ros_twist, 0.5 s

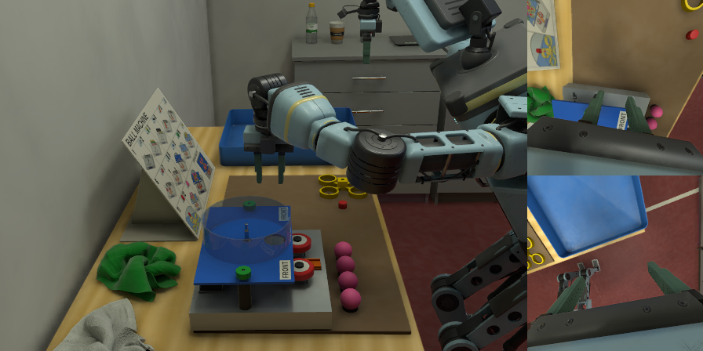R 380 -486 292, 0 0 -100, 0 -100 0, 110. L 598 212 170, 1 0 -100, -100 -5 -1, 39. Base. Camera 413 1374 728, 15 -89 -42, -99 -16 -3

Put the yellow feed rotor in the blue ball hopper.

right_twist: {linear: {x: 0.000, y: 0.000, z: 0.000}, angular: {x: 0.00, y: 0.00, z: 0.00}}
right_gripper: {position: 0.110}
left_twist: {linear: {x: -0.076, y: -0.131, z: -0.027}, angular: {x: 0.00, y: 0.00, z: -0.70}}
left_gripper: {position: 0.039}
cmd_vel: {linear: {x: 0.000, y: 0.000}, angular: {z: 0.000}}
